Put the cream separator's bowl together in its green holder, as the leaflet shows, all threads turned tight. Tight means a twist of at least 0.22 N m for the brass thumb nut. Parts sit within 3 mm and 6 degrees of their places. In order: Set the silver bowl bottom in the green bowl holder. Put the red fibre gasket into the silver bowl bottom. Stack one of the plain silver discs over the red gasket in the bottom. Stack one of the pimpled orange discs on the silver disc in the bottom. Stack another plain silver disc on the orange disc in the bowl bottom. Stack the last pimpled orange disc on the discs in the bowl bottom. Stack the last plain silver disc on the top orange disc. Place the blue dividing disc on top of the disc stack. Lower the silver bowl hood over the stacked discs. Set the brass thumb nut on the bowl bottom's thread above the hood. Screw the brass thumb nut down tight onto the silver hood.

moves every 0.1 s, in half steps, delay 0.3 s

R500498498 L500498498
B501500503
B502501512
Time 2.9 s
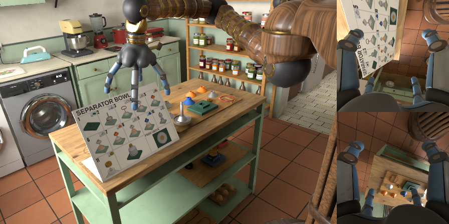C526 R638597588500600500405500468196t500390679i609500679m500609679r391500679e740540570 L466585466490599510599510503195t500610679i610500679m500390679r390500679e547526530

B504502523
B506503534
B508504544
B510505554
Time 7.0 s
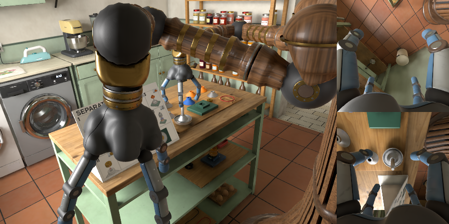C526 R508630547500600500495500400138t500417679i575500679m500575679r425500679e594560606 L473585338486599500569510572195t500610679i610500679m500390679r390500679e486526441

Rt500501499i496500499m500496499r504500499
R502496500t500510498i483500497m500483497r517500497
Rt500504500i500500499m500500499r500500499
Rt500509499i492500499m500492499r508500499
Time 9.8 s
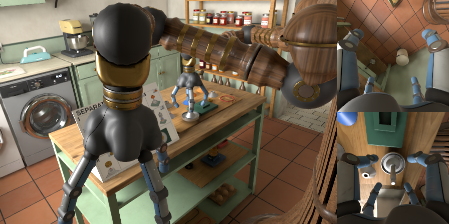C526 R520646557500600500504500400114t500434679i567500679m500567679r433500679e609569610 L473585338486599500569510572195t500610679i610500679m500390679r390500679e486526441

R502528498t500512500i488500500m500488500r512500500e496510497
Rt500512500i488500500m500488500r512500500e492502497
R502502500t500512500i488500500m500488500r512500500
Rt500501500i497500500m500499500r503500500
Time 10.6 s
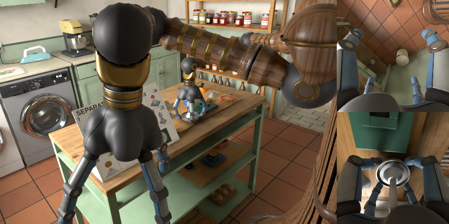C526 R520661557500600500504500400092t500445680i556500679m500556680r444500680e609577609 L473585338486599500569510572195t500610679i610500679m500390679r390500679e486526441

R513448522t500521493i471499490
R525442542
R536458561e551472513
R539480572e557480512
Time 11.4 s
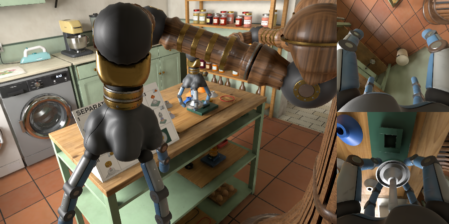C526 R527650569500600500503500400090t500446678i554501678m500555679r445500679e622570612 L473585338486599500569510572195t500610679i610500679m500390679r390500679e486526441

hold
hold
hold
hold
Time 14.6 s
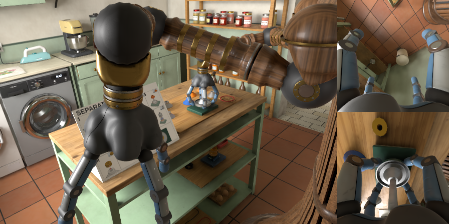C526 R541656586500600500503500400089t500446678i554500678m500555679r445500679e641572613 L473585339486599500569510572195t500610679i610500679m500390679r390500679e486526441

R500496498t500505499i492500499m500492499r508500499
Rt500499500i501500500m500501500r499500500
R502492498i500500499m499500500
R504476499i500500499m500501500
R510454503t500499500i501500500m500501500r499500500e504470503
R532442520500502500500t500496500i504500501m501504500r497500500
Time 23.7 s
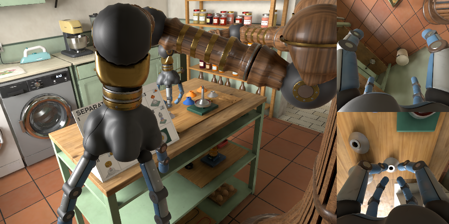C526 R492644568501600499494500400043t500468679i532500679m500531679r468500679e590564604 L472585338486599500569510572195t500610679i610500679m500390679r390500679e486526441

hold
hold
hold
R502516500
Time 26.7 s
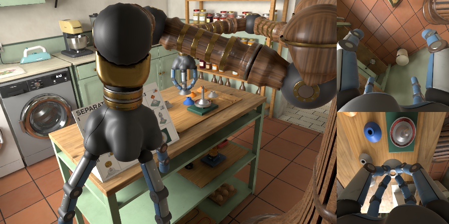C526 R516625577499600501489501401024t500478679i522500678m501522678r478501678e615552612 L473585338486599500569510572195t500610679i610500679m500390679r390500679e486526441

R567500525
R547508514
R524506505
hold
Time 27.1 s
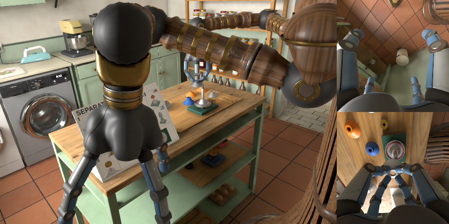C526 R535618584499600501486500401024t500478679i522500678m501522678r478501678e635549614 L473585338486599500569510572195t500610679i610500679m500390679r390500679e486526441

R500498498
hold
R502500498
R502516498
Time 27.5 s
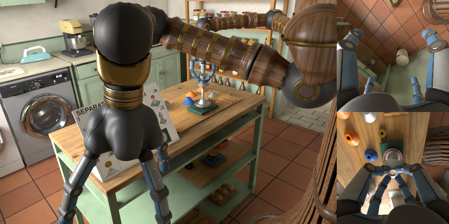C526 R541619586500600500486500401024t500478679i522501678m500522678r478500678e642550613 L473585339486599500569510572195t500610679i610500679m500390679r390500679e486526441

R500536498
R500550498
R500558498e492530501
R500570498e492534501
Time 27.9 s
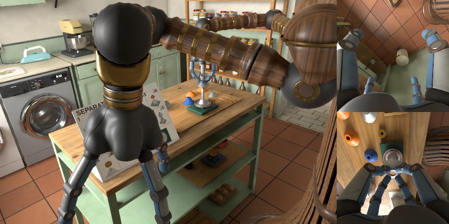C526 R541621586500600500486500401024t500478679i522501678m500522678r478500678e641551614 L473585338486599500569510572195t500610679i610500679m500390679r390500679e486526441

R503578496
R503568496
R502552498t500508496i490500495m499490495r510500496
R502528498t500503499i496500499m500496499r503500499
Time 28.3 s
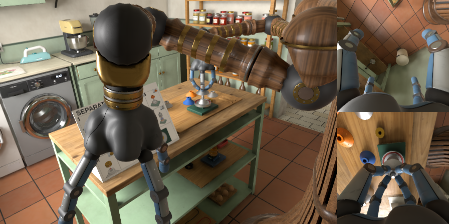C526 R540635586500600500486500401024t500478679i522501678m500522678r478500678e641558614 L473585339486599500569510572195t500610679i610500679m500390679r390500679e486527441

R500510498t500499500i501500500m500501500r499500500
Rt500499500m500501500
Rt500498499i502500499m500502499r498500499
Rt500498500i503500500m500502500r498500500
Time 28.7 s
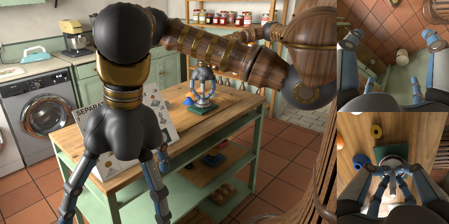C526 R541647586500600500486500401025t500478679i522501678m500522678r478500679e641565614 L473585339486599500569510572195t500610679i610500679m500390679r390500679e486527441

Rt500493500i506500500m500506500r494500500
Rt500493500i507499500m500508500r493500500
R502496498m500506500r494500500
R502480498m500504501
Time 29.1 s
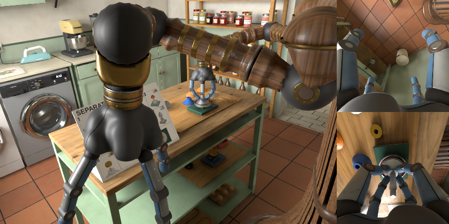C526 R540647586500600500486500401029t500475679i525501678m500524678r476500678e640566614 L473585338486599500569510572195t500610679i610500679m500390679r390500679e486527441

R503458496
R500430498i501500501
R500406500e496448499 Le499506504
R495408522e496448499
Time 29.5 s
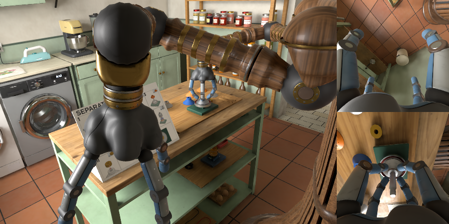C526 R541646586500600500486500401042t500469679i531500678m500531678r470500678e641565614 L473585339486599500569510572195t500610679i610500679m500390679r390500679e486527441

R490430549e498466500
R484474577e494488499
R480516592
R479540598
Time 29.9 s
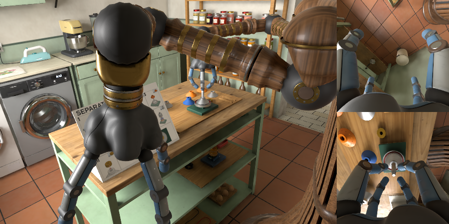C526 R540628588500600501486501401044t500469679i532500679m500532679r469500678e641555614 L473585338486599500569510572195t500610679i610500679m500390679r390500679e486527441

R479542598
R479544598e475526503
R479546596e470522500
R480548594e464524499
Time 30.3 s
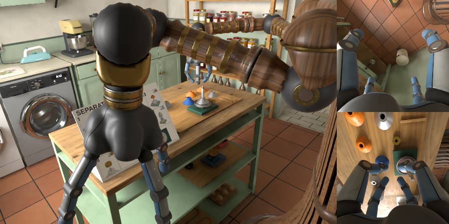C526 R536628607500600499486499401044t500469679i532500679m500532679r469500678e640556614 L473585339486599500569510572195t500610679i610500679m500390679r390500679e486527441

R480552590e458530498
R484544575
R489534551
R495520526
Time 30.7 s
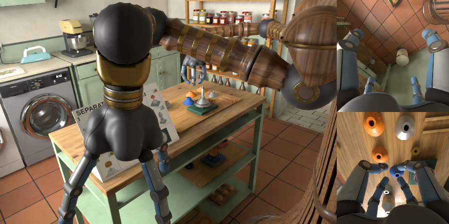C526 R531639628501600499486499401044t500469679i532500679m500532679r469500678e634562614 L473585339486599500569510572195t500610679i610500679m500390679r390500679e486527441

R499506506
hold
hold
R500514498
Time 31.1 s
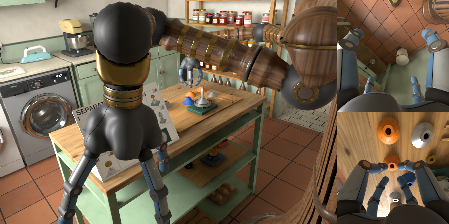C526 R528646641500600499486499401044t500469679i532500679m500532679r469500678e629566614 L473585339486599500569510571195t500610679i610500679m500390679r390500679e486527441

R500532498
R500544498
R502544498t500503500i496500500m500497500r502500501
R502536498t500505500i494500500m500495500r504500501e492516497
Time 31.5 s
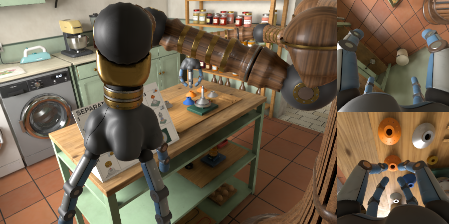C526 R528647641500600500486500401044t500469679i532500679m500532679r469500678e629567613 L473585339486599500569510572195t500610679i610500679m500390679r390500679e486527441

R502524498t500505500m500495500
R500510498t500505500i494500500m500494500r506500500
Rt500505500i494500500m500494500r506500500
Rt500505500i494500499m500494499r506500499
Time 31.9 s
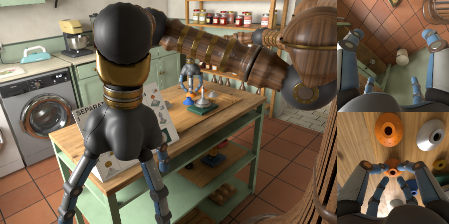C526 R528657641500600500486500401040t500471679i530500679m500530679r470500679e628572613 L473585339486599500569510572195t500610679i610500679m500390679r390500679e486527441

R503498496t500501500i494500499m499499499r502500499
Rt500503498i494500497m499494497r507500497
Rt500505497i492500496m500491496r509500496
R500496498
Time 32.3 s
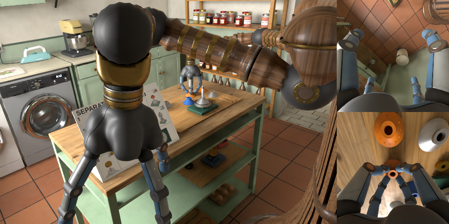C526 R528659641500600500486500401030t500476679i524500680m501525680r475500680e628573613 L473585339486599500569510572195t500610679i610500679m500390679r390500679e486527441

R503482496i492500496r509500496
R503462490
R505438474t500505497i492501495m499492496r509499495
R510422455t500506497i491501495r510499495e514462504
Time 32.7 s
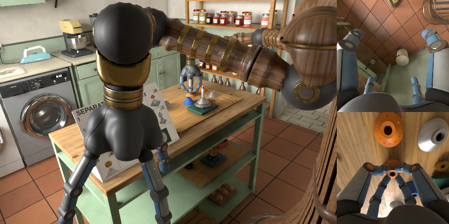C526 R528658641500600500486500401027t500477679i522500679m500523679r476500679e628573613 L473585339486599500569510572195t500610679i610500679m500390679r390500679e486527441

R514420439t500507497i489501495m499490495r511499495e522456503
R517426430t500508496i488500494m499489494r512500494e518460502
R518430426i487500494m499488494r513500494e518466502
R516430423t500509495i486500493m499487493r514500493e514466500
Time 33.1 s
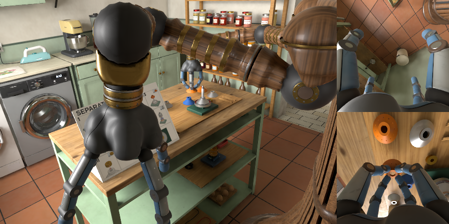C526 R530647636500600501486501401026t500477678i522500678m501522678r477500679e632567614 L473585339486599500569510572195t500610679i610500679m500390679r390500679e486527441

R516432421e510466499
R519436420e506470499
R521444416e504474499
R522454410e502476498
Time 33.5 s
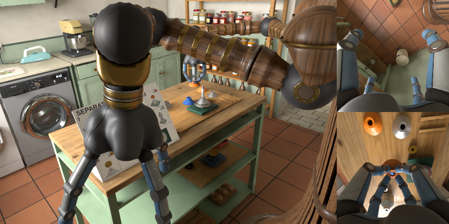C526 R533631621500600501486501401025t500477678i522500678m501522678r477500679e638558614 L473585339486599500569510572195t500610679i610500679m500390679r390500679e486527441

R520472406e500480498
R520488408
R518500426
R513506449r515499492
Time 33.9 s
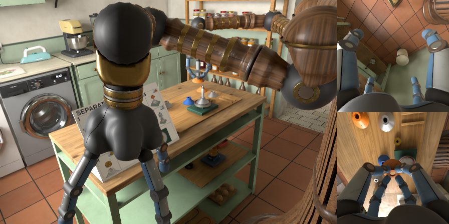C526 R537620603500600501486501401025t500477678i522500678m501522678r477501679e641551614 L473585339486599500569510572195t500610679i610500679m500390679r390500679e486527441

R506506473
hold
hold
hold
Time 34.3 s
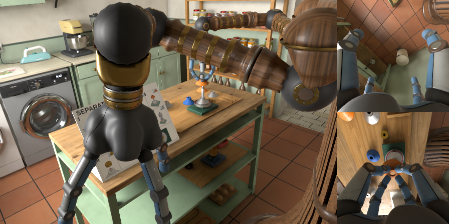C526 R541619587500600501486501401025t500477678i522500678m501522678r477501679e642550613 L473585338486599500569510572195t500610679i610500679m500390679r390500679e486527441

R503516496
R503536496
R503548496e494524501
R502554498e496526501 Le500500502
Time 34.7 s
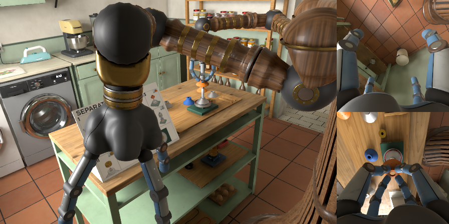C526 R541619586500600500486500401025t500477678i522500678m501522678r477500679e641550613 L473585339486599500569510572195t500610679i610500679m500390679r390500679e486527441

R502564498e496538501 Le499498504
R500570498e494542501 Le499500504
R502564498e494540501 Le500506502
R500546498t500507497i490501495m499490495r511499495e494530499
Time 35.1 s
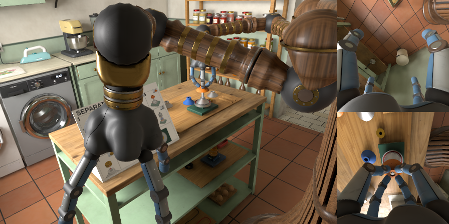C526 R541630586500600500486500401025t500477678i521500678m501522678r477500679e641556614 L473585339486599500569510572195t500610679i610500679m500390679r390500679e486527441

R501526496t500502499i497500498m500496498r504500498e496516501
R503510496t500499500i501500500m500501500r499500500
R502500498t500499500i502500500r498500500
Rt500498500i502500500m500502500r498500500
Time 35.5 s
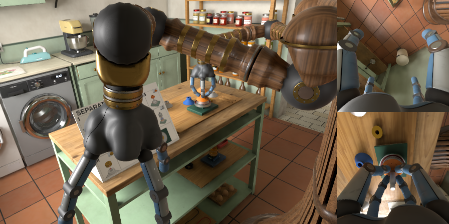C526 R541643586500600500486500401025t500477678i521500678m501522678r477500679e641564614 L473585339486599500569510572195t500610679i610500679m500390679r390500679e486526441

Rt500498500i502500500m500502500r498500500
Rt500494500i506500500m500507500r494500500
Rt500494500i507500500m499507500r493500500
Ri507500500
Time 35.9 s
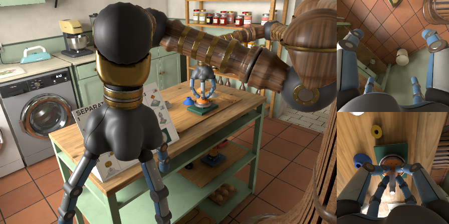C526 R541645586500600500486500401029t500475679i523500678m501524678r475500679e641564614 L473585339486599500569510572195t500610679i610500679m500390679r390500679e486527441

R500484498
R500464498
R503436496m500501500
R502408498500502500500e498452500
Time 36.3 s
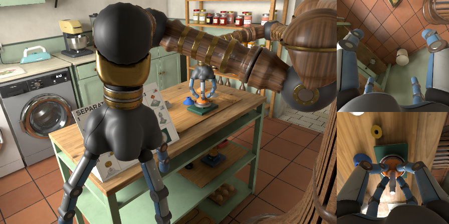C526 R541645586500600500486500401041t500469679i530500678m500530678r469500679e641564614 L473585339486599500569510572195t500610679i610500679m500390679r390500679e486527441

R481410506e480452499
R450434516e450466499
R422476522e424490498
R410514528e414510497
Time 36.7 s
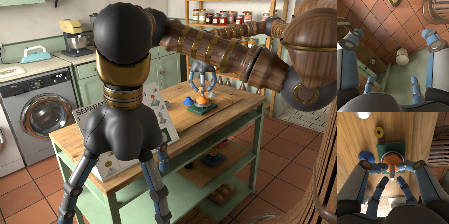C526 R541632586500600500486500401043t500469679i532500678m500531678r468500679e641557614 L473585339486599500569510572195t500610679i610500679m500390679r390500679e486527441

R408540528e408524492
R408544528e407526488
R408546528e411532486
R407544530e410534482
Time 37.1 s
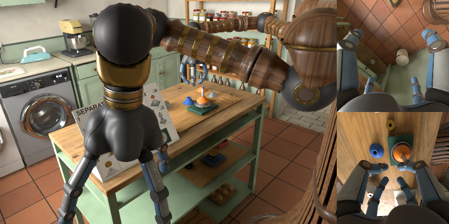C526 R526625591500600500485500401043t500469679i532500678m500531678r468500679e628554613 L473585338486599500569510572195t500610679i610500679m500390679r390500679e486527441

R409550530e410530476
R411556529
R424544524
R447536517
